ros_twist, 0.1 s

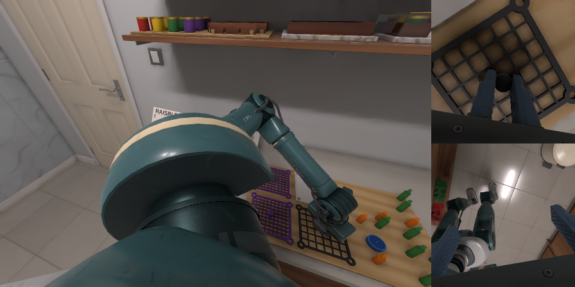R 284 -304 478, 0 0 -100, 0 -100 0, 110. L 453 252 31, 33 7 -94, 23 -97 1, 18. Base. Head 77 38. Camera 49 84 585, 18 77 -62, 97 -22 0

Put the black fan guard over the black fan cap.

right_twist: {linear: {x: 0.000, y: 0.000, z: 0.000}, angular: {x: 0.00, y: 0.00, z: 0.00}}
right_gripper: {position: 0.110}
left_twist: {linear: {x: 0.000, y: 0.000, z: 0.055}, angular: {x: 0.00, y: 0.00, z: 0.00}}
left_gripper: {position: 0.000}
cmd_vel: {linear: {x: 0.000, y: 0.000}, angular: {z: 0.00}}
head: {pan: 0.00, tilt: 0.00}
